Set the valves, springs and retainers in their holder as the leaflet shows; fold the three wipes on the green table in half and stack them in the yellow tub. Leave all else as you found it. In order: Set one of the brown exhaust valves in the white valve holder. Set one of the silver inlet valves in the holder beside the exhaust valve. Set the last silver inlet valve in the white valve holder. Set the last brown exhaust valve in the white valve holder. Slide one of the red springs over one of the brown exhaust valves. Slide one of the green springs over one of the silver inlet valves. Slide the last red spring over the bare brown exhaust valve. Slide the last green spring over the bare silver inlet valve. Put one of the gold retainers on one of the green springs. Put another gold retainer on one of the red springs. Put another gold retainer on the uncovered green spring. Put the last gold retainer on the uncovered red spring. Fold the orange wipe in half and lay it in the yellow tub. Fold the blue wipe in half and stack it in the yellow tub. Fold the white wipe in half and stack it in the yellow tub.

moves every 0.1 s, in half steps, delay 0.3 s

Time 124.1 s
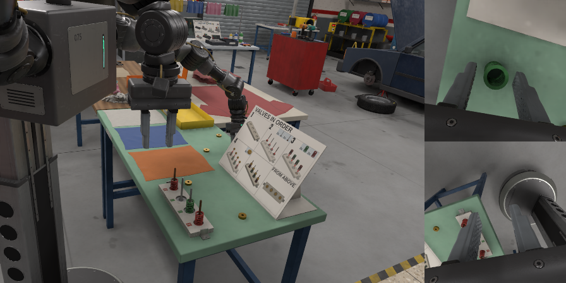C525 R477581402500600500407500463036e435493359 L543675609516595474414500448046e480572610

L500500500500500500460
L500500500500500500460
L500500500500500500469
hold
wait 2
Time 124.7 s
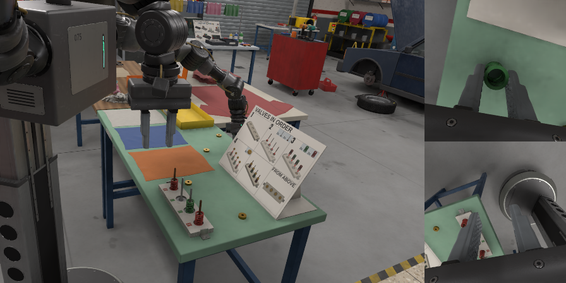C525 R477581402500600500407500463036e435493359 L543675609516595474414500448026e481572610

hold
L494480503
L487458508
L477438510
L465430506e461440556
L448436493498502500500e448440560
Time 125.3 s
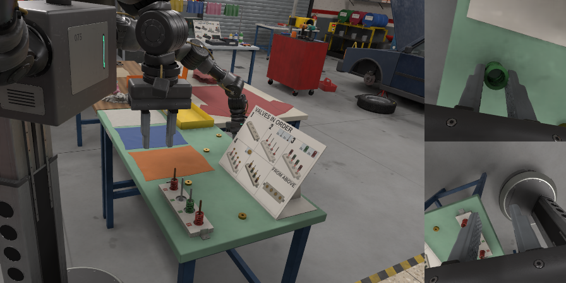C525 R477581402500600500407500463036e435493359 L543672609516595474414500448026e480571611

L433452480
L423464467
L420468462500504500500
L418470462
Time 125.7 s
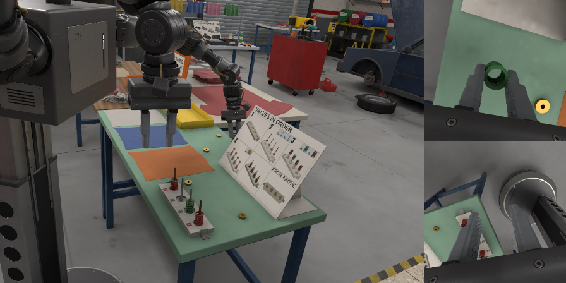C525 R477581402500600500407500463036e436493359 L534660609516595474414500449026e472560622

L420470462
L421472457498502502500
L426474452498504502500
L439478442498504500500
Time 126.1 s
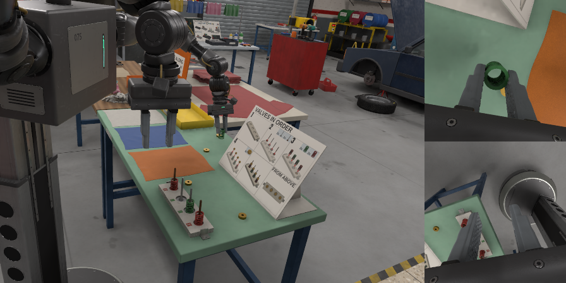C525 R477581402500600500407500463036e436493359 L518653602516595474413501450026e457554633

L455482431500506500500
L467488417500506500500e519494492
L477490409500506500500
L481492406498506500500
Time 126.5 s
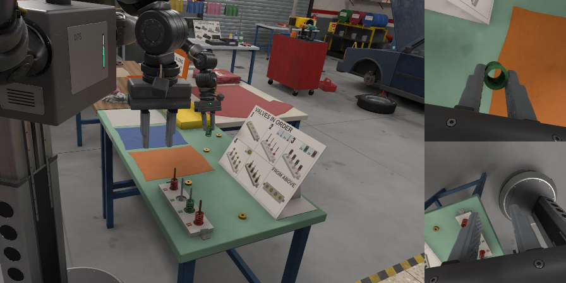C525 R477580403500600500407500463036e436493359 L504648592515595473412500452026e447553638

L481494406498506502500
L481492406498506502500
L481492406500506500500
L479492406500508500500e569498455
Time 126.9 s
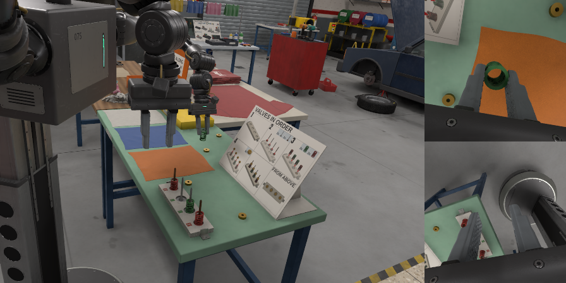C525 R477581402500600500407500463036e436493359 L499646573514595472410500456026e453552636

L479492408500508500500
L481490408500506500500
L481492406498506500500
L483496406498506500500
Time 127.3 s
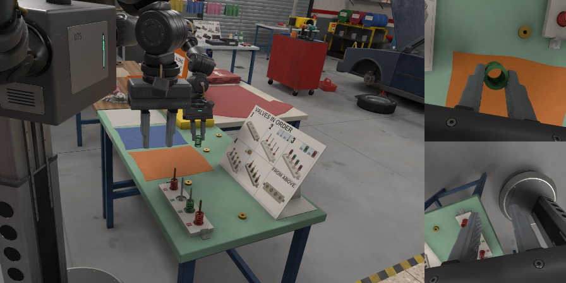C525 R477581403500600500407500463036e436493359 L495644554512595472408500460026e466553628

L483498408500506500500
L485500405500506500500
L487502405500508500500e565506401
L487504405500508500500e560502394
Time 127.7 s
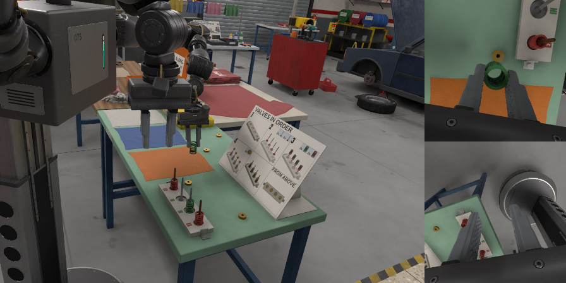C525 R477580402500600500407500463036e436493359 L491643535511595471407500464026e481554614

L487504409500506500500
L489506415500506500500
L490504423498506500500
L494502442498504500500
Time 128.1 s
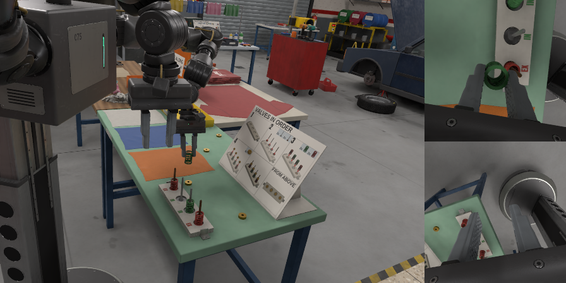C525 R477581402500600500407500463036e436493359 L488644515510595471405500469026e495555594

L495502460
L496500480500502500500
L499500494
hold
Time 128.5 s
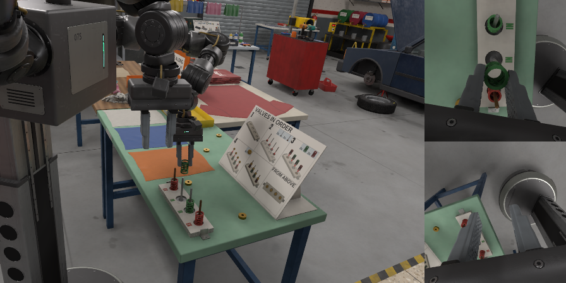C525 R477581402500600500407500463036e436493359 L486645500508595470404500472026e501557576

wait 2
L498502500
L498506500
L500510502
L500512502
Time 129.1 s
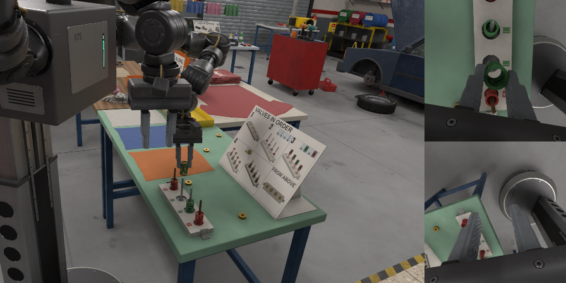C525 R477581402500600500407500463036e436493359 L486645499508595470404500473026e502558573

L500512502
L500512500
L500512500
L500512500
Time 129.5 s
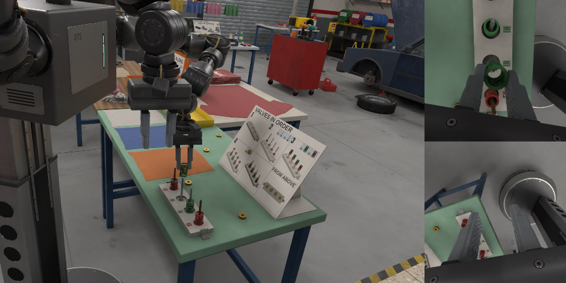C525 R477581402500600500407500463036e436493359 L486647499508595470404500473026e502559574

L500510500
L500510500
L500512500
L500512500
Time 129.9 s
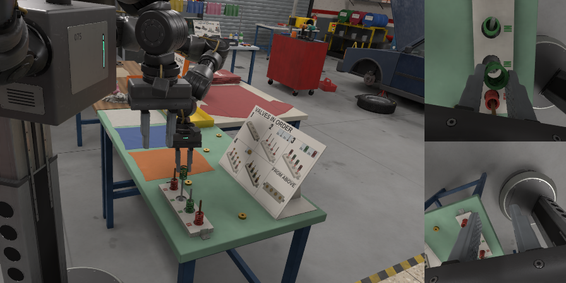C525 R477581402500600500407500463036e436493359 L486649499508595470404500473026e501562574

L500512500e500504498
L500510500
L500510500
L498512502
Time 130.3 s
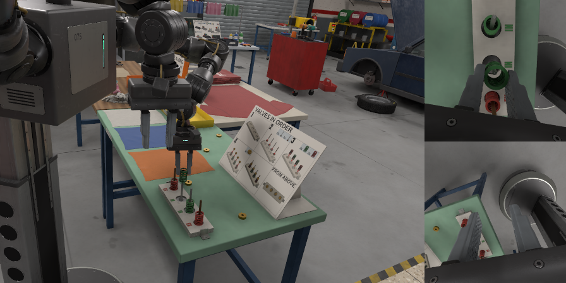C525 R477581402500600500407500463036e436493359 L486652499508595470404500473026e501564574

L498512502
L500512500
L500512500
L500512500
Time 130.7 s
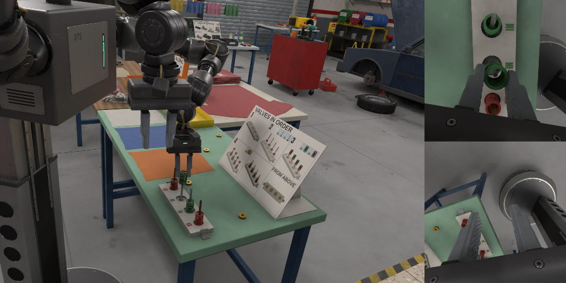C525 R477581402500600500407500463036e436493359 L486654499508595470404500473026e501565574

L500510500
L500510500
L498512500
L500512500
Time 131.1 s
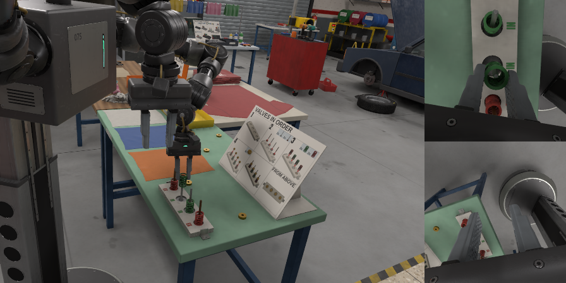C525 R477581402500600500407500463036e436493359 L486657499508595470404500473026e500567574

L500512500
L500510500
L500512500
L500512500
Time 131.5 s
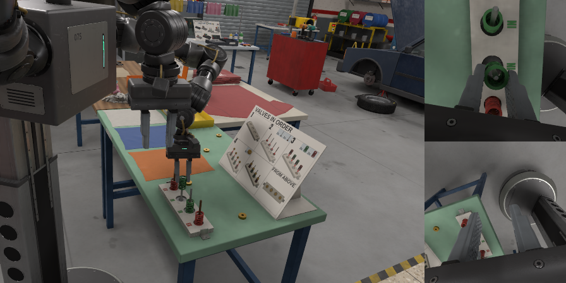C525 R477581402500600500407500463036e436493359 L486659499508595470404500473026e500569574

L500512500
L500510500
L498510500
L498512500
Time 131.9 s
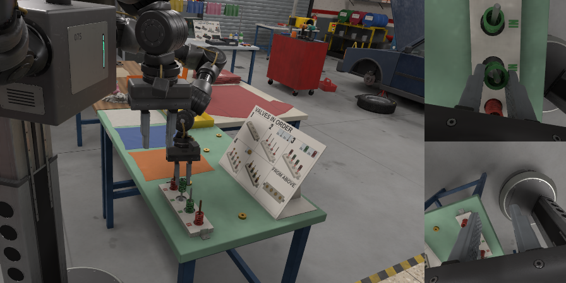C525 R477581402500600500407500463036e436493359 L486662499508595470404500473026e499572574

L500512500
L500512500
L500512500
L500512500
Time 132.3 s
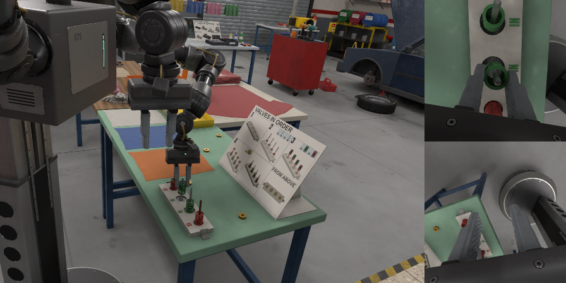C525 R477581402500600500407500463036e436493359 L486664499508595470404500473026e499574575

L500510500
L500510500
L500510500
L500508500
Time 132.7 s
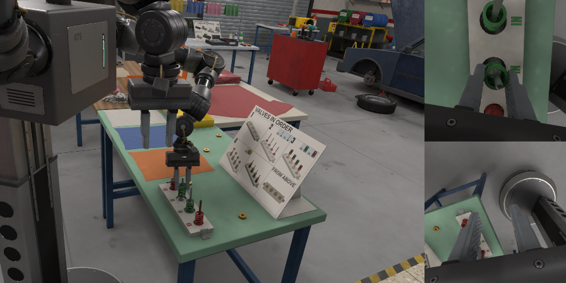C525 R477581402500600500407500463036e436493359 L486667499508595470404500473026e498576575

L500506502
L498506502
L498506500
L500506500
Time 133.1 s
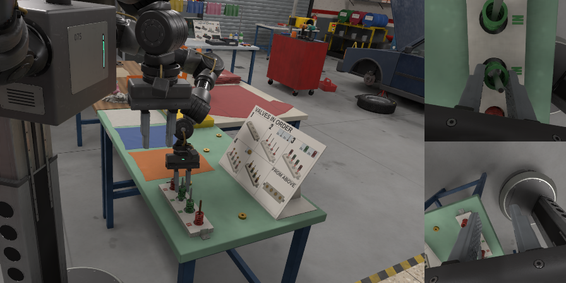C525 R477581402500600500407500463036e436493359 L486669499508595470404500473026e497577575

L500506500
L500504500
hold
L500500500
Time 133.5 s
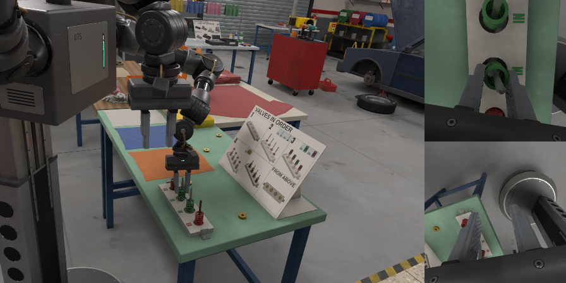C525 R477581402500600500407500463036e436493359 L486670499508595470404500473026e497578575

L500502500
hold
L500502500
L500502500
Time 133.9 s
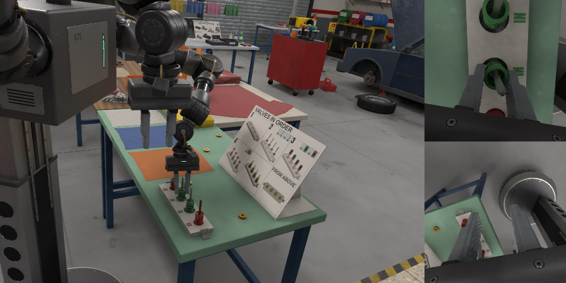C525 R477581402500600500407500463036e436493359 L486671499508595470404500473026e497579575

hold
L500502500
hold
L500500500
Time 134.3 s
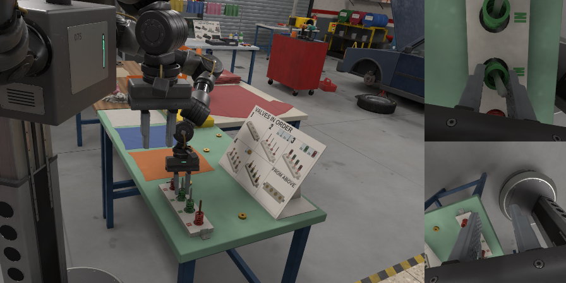C525 R477581402500600500407500463036e436493359 L486672499508595470404500473026e497579575

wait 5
L500500500500500500518
hold
hold
hold
L498500500
hold
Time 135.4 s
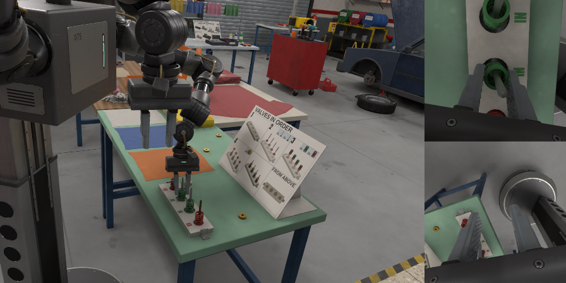C525 R477581402500600500407500463036e436493359 L486672499508595470404500473034e497579575

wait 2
L500480500
L500456500
L500430500
L500418500
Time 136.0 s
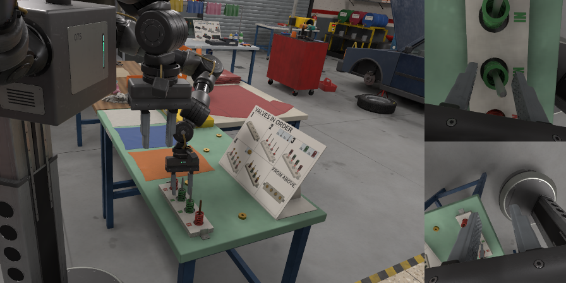C525 R477581402500600500407500463036e436493359 L486672499508595470404500473044e497579575

L500414502
L499424508502502500500e516428497
L502446524508510501500e510438500
L503472538514518501500e505458507
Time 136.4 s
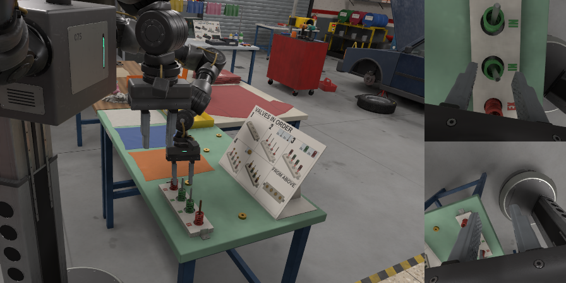C525 R477581402500600500407500463036e436493359 L486659499508595470404500473044e499571575

L505490550516524501500e499474514
L506500558516526501500e495478519
L505506562518526501500e498480521
L505506562518526501500e497482515
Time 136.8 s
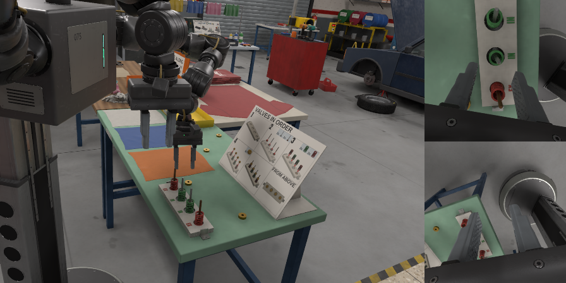C525 R477581402500600500407500463036e436493359 L486647504506596474402501479044e501559576

L505506562518528501500
L509506559518528501500
L506514556518526501500
L505524552518524501500
